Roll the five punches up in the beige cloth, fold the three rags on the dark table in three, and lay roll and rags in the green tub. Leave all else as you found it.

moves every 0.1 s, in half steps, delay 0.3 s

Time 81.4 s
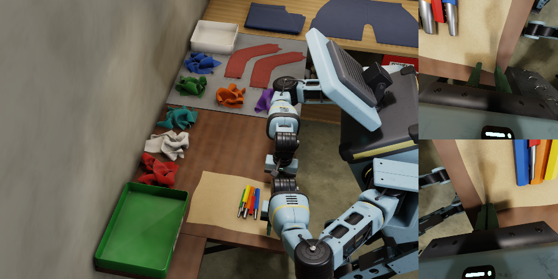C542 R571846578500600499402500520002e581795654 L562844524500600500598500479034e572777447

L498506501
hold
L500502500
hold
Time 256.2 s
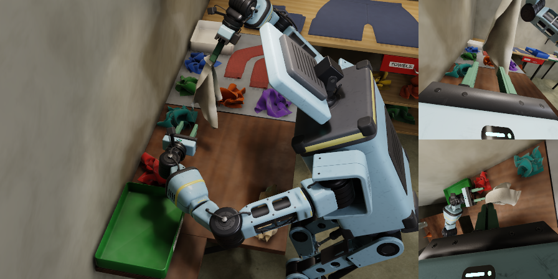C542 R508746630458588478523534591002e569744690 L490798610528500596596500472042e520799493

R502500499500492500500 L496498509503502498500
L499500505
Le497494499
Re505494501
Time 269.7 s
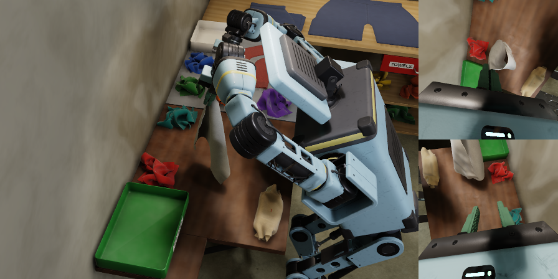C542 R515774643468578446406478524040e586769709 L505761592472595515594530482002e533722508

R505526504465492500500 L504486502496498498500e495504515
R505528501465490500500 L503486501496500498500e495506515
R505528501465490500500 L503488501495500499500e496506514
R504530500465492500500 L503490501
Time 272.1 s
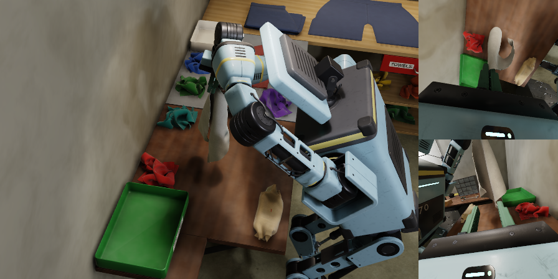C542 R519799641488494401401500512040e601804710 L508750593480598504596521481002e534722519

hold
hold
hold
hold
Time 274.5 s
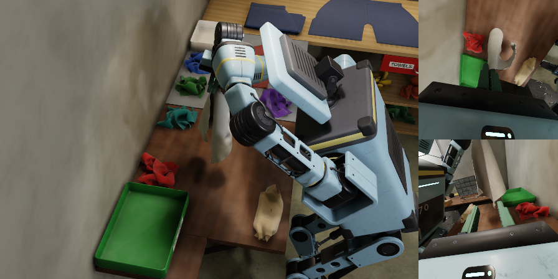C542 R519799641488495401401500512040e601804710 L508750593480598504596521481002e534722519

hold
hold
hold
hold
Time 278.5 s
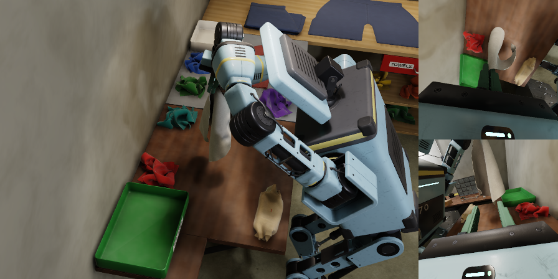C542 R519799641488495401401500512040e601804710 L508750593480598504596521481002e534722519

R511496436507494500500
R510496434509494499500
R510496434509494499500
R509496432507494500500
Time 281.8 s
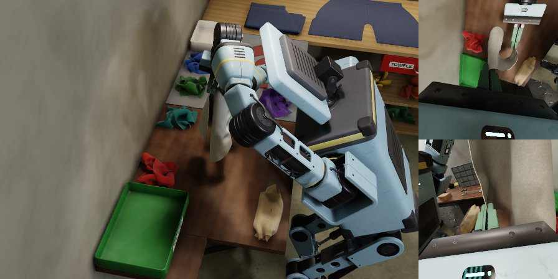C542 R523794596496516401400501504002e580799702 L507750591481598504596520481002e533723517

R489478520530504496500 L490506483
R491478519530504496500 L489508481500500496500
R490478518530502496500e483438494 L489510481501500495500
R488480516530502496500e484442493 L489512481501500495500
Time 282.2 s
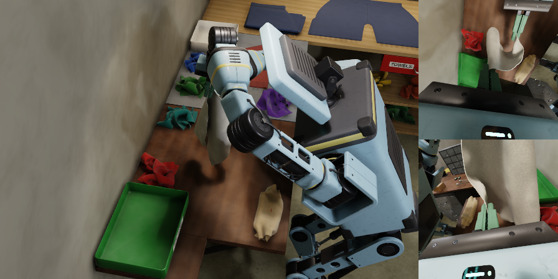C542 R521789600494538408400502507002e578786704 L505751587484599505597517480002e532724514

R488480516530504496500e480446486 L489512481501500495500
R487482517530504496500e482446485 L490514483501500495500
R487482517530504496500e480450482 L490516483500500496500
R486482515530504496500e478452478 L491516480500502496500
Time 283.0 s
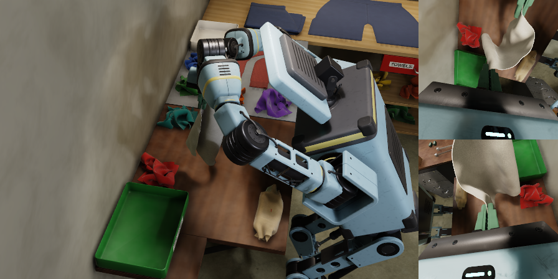C542 R516781608494574433401503513002e570763698 L500757579491599507597510480002e528729506

R482486513530504496500 L489524481501500495500
R481486511530504496500 L489524481501500495500
R480488509530504496500 L489526481501500495500
R480490509530504496500 L489526481501500495500
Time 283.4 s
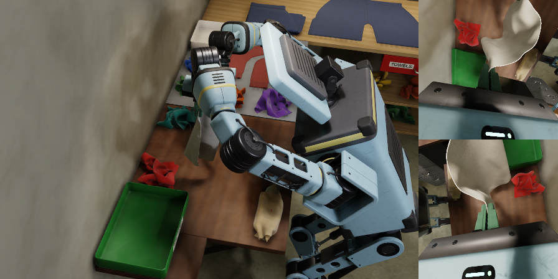C542 R513778610495586449401503515002e566756693 L498761576494600507598507480002e527732503

R478490510530504496500 L489528481500500496500
R478490510529502497500 L490530483500502496500
R482492508527502498500 L491528484500502496500
R482494506522502499500 L492524486500500496500
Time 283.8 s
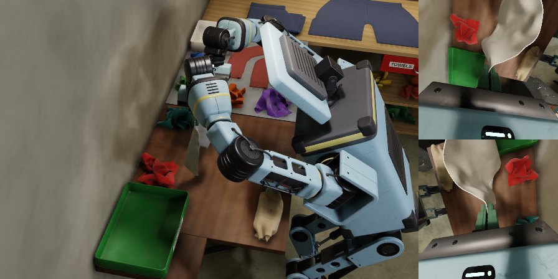C542 R508775613497596472402502518002e560746681 L495768571498600508598503480002e525737498

R486496504517502497500 L494518490
R490496503511502498500 L495514491501500497500
R497498502507502500500
hold
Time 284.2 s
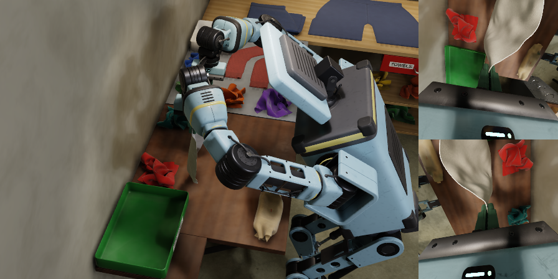C542 R504774614498599487402501519002e558742674 L494772568501600508598501479002e524739496

hold
hold
hold
hold
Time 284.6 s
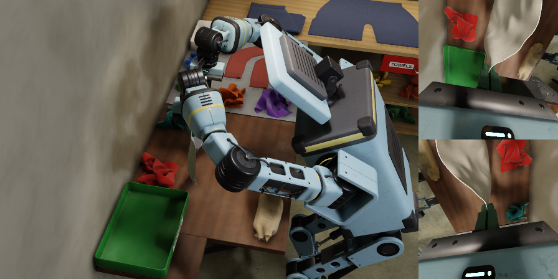C542 R503774614498600492402500520002e557740671 L493774567502600508598500479002e524741495

hold
hold
hold
hold
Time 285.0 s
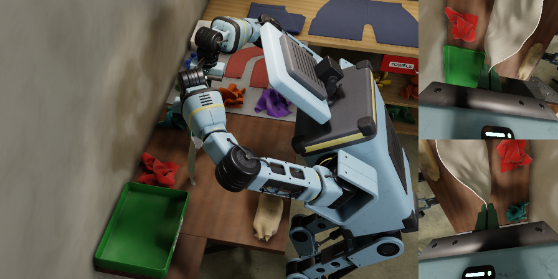C542 R503774614498600492402500520002e557740671 L493774567502600508598500479002e524741495

hold
hold
hold
hold
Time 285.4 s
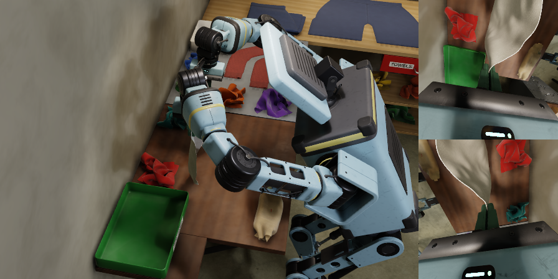C542 R503774614498600492402500520002e557740671 L493774567502600508598500479002e524741495

hold
hold
hold
R497506499 L497506495
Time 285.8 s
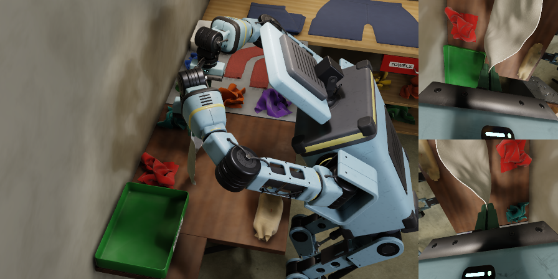C542 R503774614498600492402500520002e557740671 L493774567502600508598500479002e524741495

R496512498 L496512489498500501500
R497520495502500499500 L493516481
R496522493503500498500 L493518476496500500500
R496524493504500500500 L492522475
R494522494504500500500 L491522477496500500500
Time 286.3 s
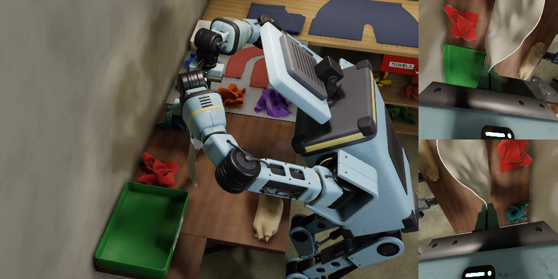C542 R503775614498600492402500520002e556741671 L493775566501600508598501479002e524741494

R495520496 L492518479e504500486
R496518498502502499500 L493514481497500499500e503500489
R498514497502502499500 L496510486497500499500
R500512496502500499500 L498512489
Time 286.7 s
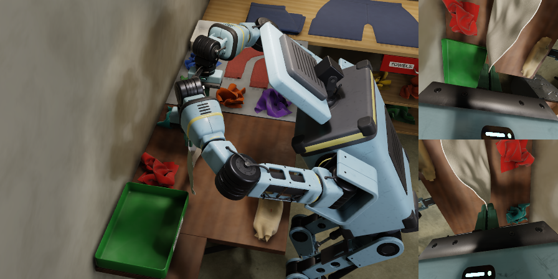C542 R502781613499600495402500520002e554743670 L491780560501600505598500479002e524743490

R505518497 L505520493498500501500
R512528497 L511528496
R520532498e506502515 L519530496
R524530498e507502517 L523530496
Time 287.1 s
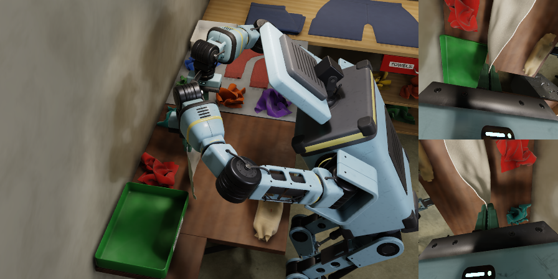C542 R502783612500600496402500520002e554744669 L490782558501600503598500479002e524744488

R528526493 L529528495
R533528492 L534528494
R535530493 L537530492
R537532492 L537532492
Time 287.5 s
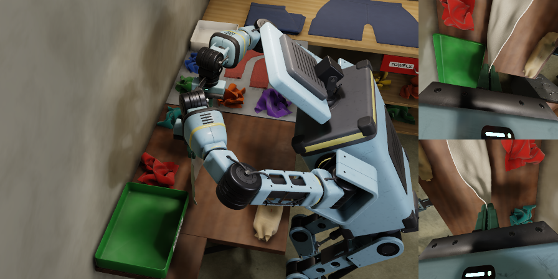C542 R506790611500600496402500520002e555745672 L494789557500600503598501479002e524746485

R539534491 L537532492
R539536491 L537536492
R537536492 L537536492
R533534492 L535534493
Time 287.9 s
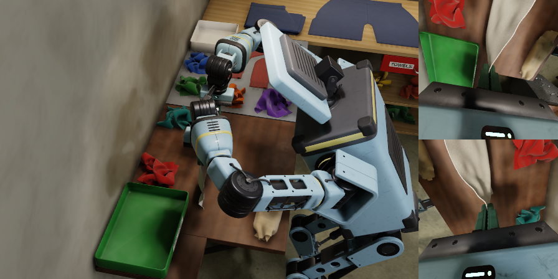C542 R514796610499600496402500520002e556747676 L502796555500600503598500479002e525749480

R528530493 L529530495e505504485
R523524496 L523524496
R517516497 L517516497
R511510498 L510510497
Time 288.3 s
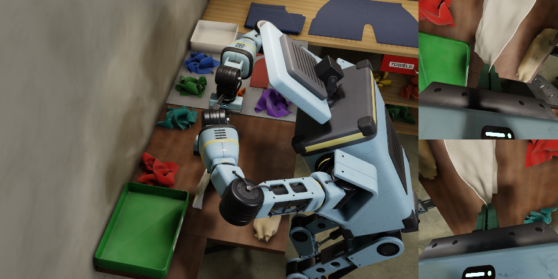C542 R522804608500600496402500520002e557750679 L510803554500600503598500479002e526752476

L503504498
hold
hold
hold
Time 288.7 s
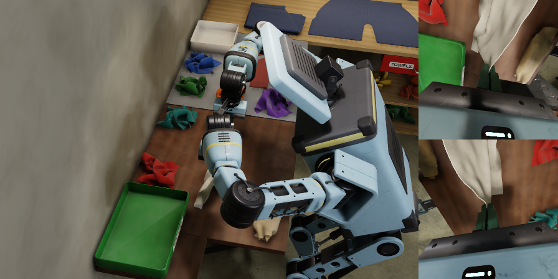C542 R525807607500600496402500520002e557751680 L513806553500600503598500479002e526753475

hold
hold
hold
hold
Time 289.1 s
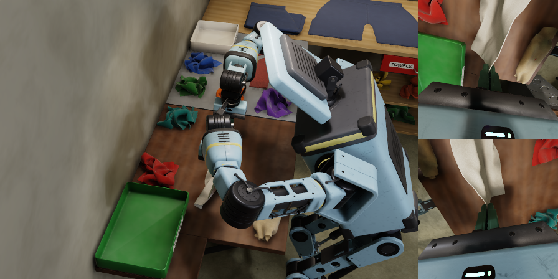C542 R525807607500600496402501520002e557751680 L513806553501600503598500479002e526753475

hold
hold
hold
hold
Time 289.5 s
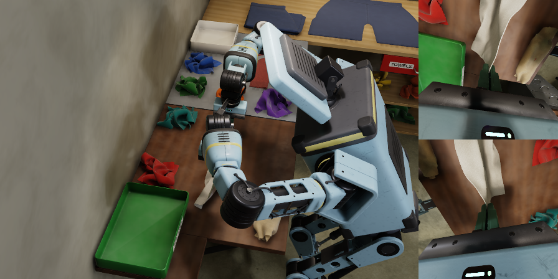C542 R525807607500600496402501520002e557751680 L513806553501600503598500479002e526753475

hold
hold
hold
hold
hold
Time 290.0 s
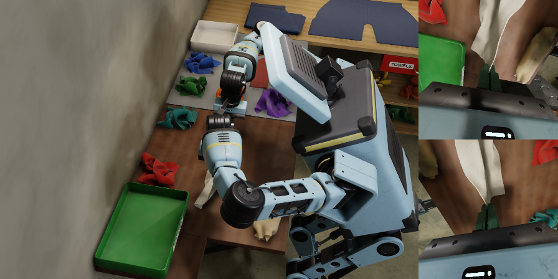C542 R525807607500600496402501520002e557751680 L513806553501600503598500479002e526753475

R504500500 L506500499
R512498500 L512498497
R521496500501500502500 L519496496
R525494499503500501500 L525494495
R525494499 L526494494
R525494499 L525494495
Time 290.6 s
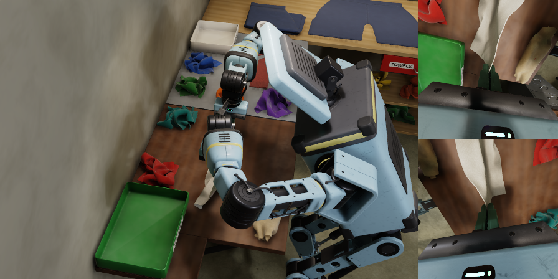C542 R526807607500600496402500520002e557751680 L515806553500600503598500479002e527752474

R526496501e509486504 L525496495
R526496501e510486506 L525496495
R523496500502502499500e505496504 L522496494
R518496499e504494502 L519496496497500499500
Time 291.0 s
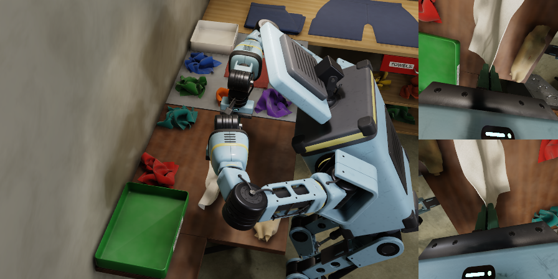C542 R531806607499600497402500520002e558750681 L520805551500600503598500479002e528752473

R513496499e503494501 L514496496
R509498499 L511498498
R504500500
R502500499
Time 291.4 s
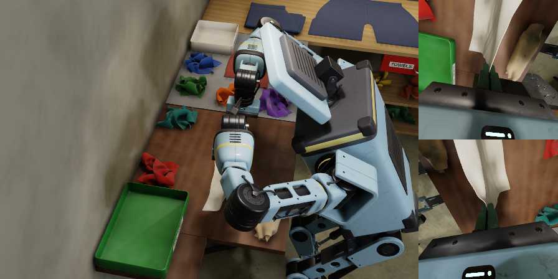C542 R536805607499600498402500521002e560747682 L525804550500600502598500479002e529751472

hold
hold
hold
hold
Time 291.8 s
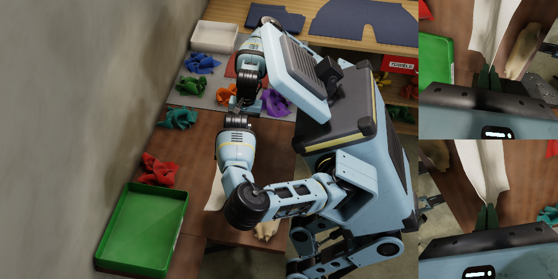C542 R538805607500600498402500521002e560747682 L526804550500600502598500479002e529751472

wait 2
R497504502 L496504500
R491510505 L491510501
R483520507 L482518501
R476526510 L476526502
R469532511 L470532504
R465536511 L464536505
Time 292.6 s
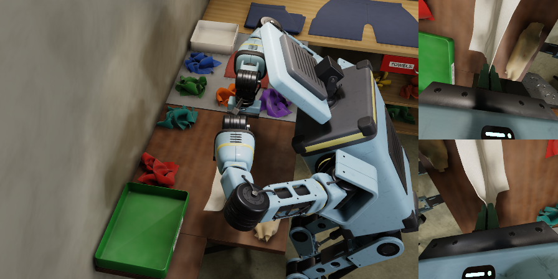C542 R536807608500600498402500521002e559749682 L524806550500600502598500479002e528752472

R464538510 L462540506e491516508
R462540511 L462540506e492512510
R462542511 L462540506
R462542511 L462542506
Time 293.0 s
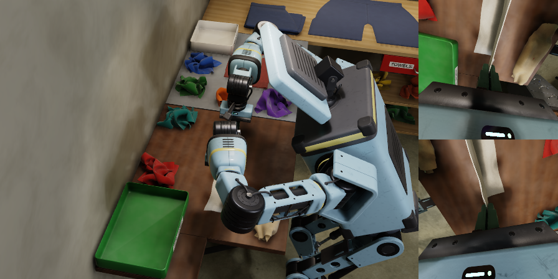C542 R530813610500600498402500521002e558753683 L517812551501600502598500479002e527755473

R461540509 L462540506
R463538508 L464540505
R468534509e490516492 L468534505
R475530508e492512493 L473528504
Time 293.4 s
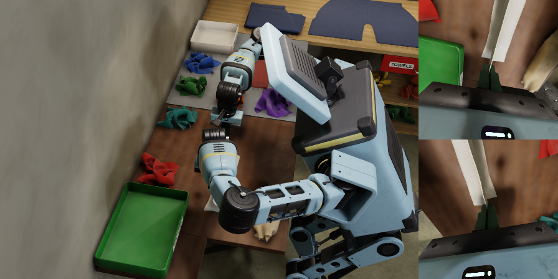C542 R521822612500600498402500521002e556758682 L509821553501600502598500479002e524759475

R480522505e494506494 L480522502
R488516503 L487518501
R495506503 L493508500
R499502503
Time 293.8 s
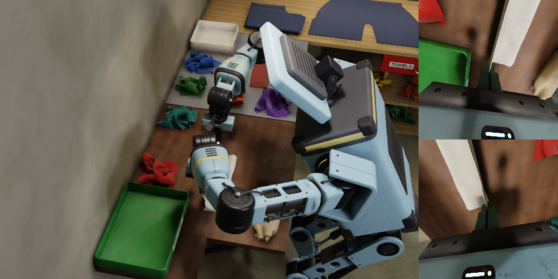C542 R515829613500600498402500521002e554762680 L503828554501600502598500479002e522763478

hold
hold
R503502498502500503500 L504502500500500504500
R510504497502500508500 L512504500502500508500
R519510496503500512500 L520510498503498512500
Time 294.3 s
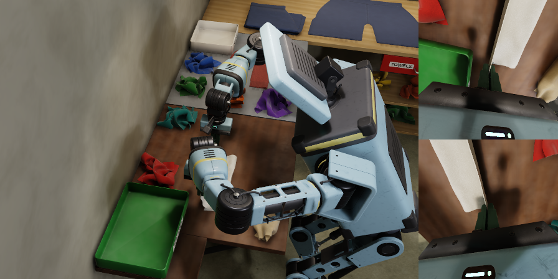C542 R514831613500600498402500521002e554763679 L501830555500600502598500479002e522764479

R526516494503500517500 L525516495503498517500
R530522492504500519500 L528522493504500519500
R531524493504500519500 L531524493504500519500
R531526493504502519500 L531526493503500517500
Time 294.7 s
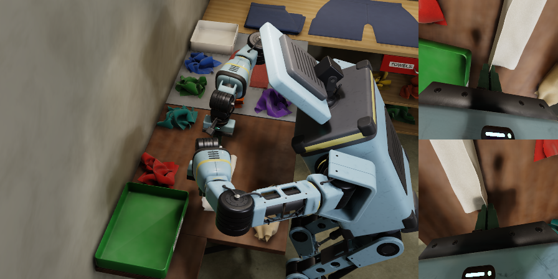C542 R516832612494600499402495520002e554763680 L504831554495600503598506480002e522764477

R531528493506502518500 L532528495503500517500
R528528493505500516500 L529528495503500517500
R525526495503500512500 L525524495504500514500e501510495
R520520495501500509500 L519518496503500510500e501506495
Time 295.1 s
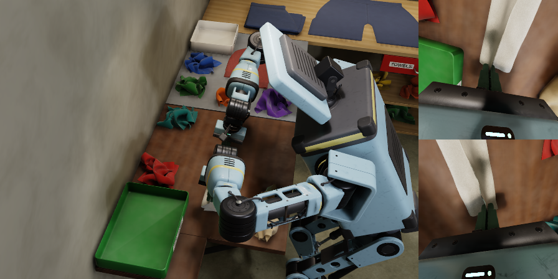C542 R522837611480598502404480520002e555764682 L510836553481598506596519480002e524766474

R515514498501500506500 L513512499501500506500
L506508499
R500502500501500502500
L500500500
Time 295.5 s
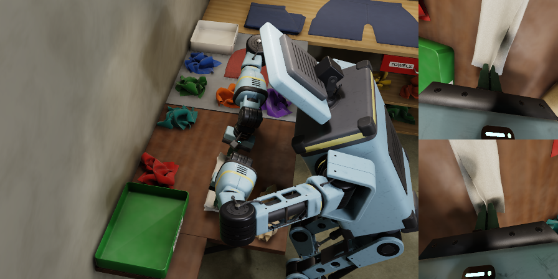C542 R528843610471596504406471520002e554766680 L516841552472596508594529481002e524769473

R500500500 L500500500501500502500
hold
hold
R501500502500500500510 L500498500500500500510
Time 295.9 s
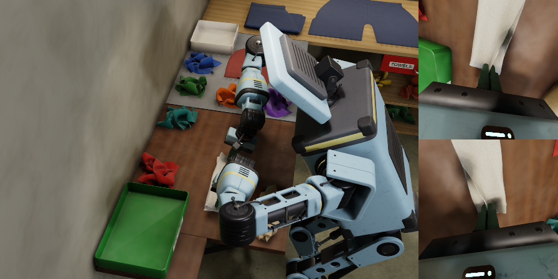C542 R529843610469595505407469520002e553767680 L516842552471595508593530481002e524770473

R501500502500500500522 L500498500500500500522
R504498502 L504496500
R509496499500500500506 L510494497500500500504
R514490496 L516490495
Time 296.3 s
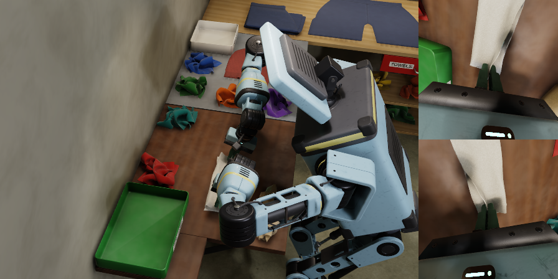C542 R529843610470595505407469520008e553767680 L516842552470595509593531481012e524770473

R520484495 L520486495
R525474495 L523474496
R525462495 L526462497
R523450496 L523450496
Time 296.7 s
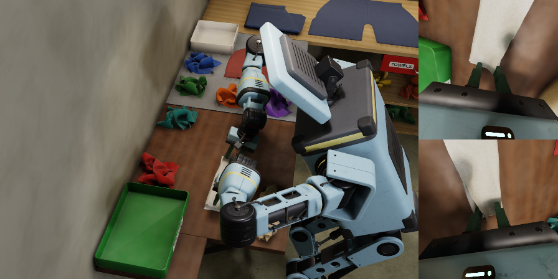C542 R531842610470595505407469520029e554766680 L518841551470595509593531481028e525769472

R519446496e510458501 L519446496e506462499
R512466497 L511464498
hold
R500500500
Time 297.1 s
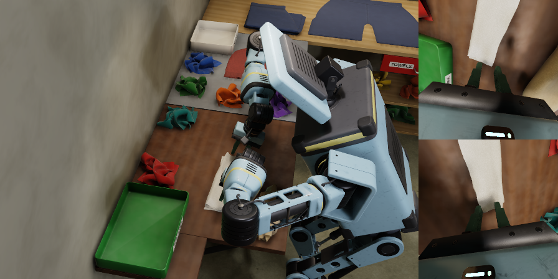C542 R536834609469595504407469520029e555762681 L524833550470595509593531481028e526765471

hold
R500496500498500501500 L498496501
R500480507491498501500 L493476508
R502464515481494499500 L486458515500498500500
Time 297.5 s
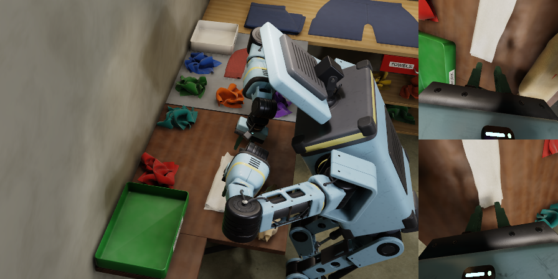C542 R537830608470595505407469520029e555758681 L525829550470595508593531481028e526762471

R502462520475494501500 L481458523501488497500
R499468519470494501503 L478468527501476495500
R498474517469494499500 L473476530503468494500
R498474520471492498500 L468478533506466494500
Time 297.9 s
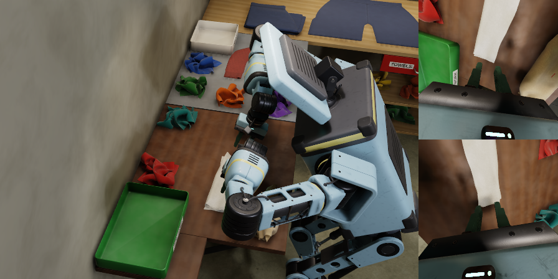C542 R537825610469595495406471520029e563758691 L523823552470595508594531483028e526758473

R498474520471492498500 L464482537506466494500e487484545
R496474521469494499500 L463484540503466494500
R495476524469494499500 L462486543503466494500
R494478525469492499500e569522539 L461488544503466494500
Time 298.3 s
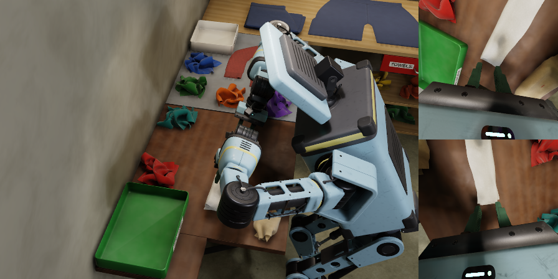C542 R537819614471592473405476521032e578763704 L517818559473596504596526506028e523755481

R494478525469492499500e565518532 L461494544503468494500
R494478525469494499503 L459496545506468494500
R492478526469494499500 L461500544506466494500
R491478524470494501500 L461498544504466495500
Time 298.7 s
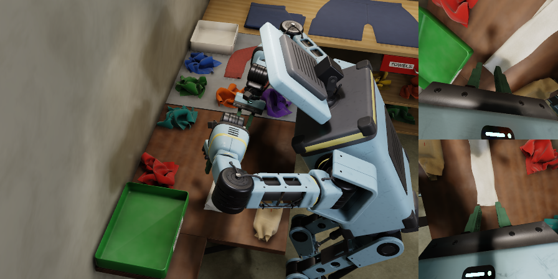C542 R536814619473584454404481522032e589767711 L510815567477597500594522528028e520754489

R489480525470492501500 L461504544503466494500
R490482527472492500500 L462506543503468494500
R487482526469494499500 L463508540503468494500
R487482526469494499503 L465510539506466494500
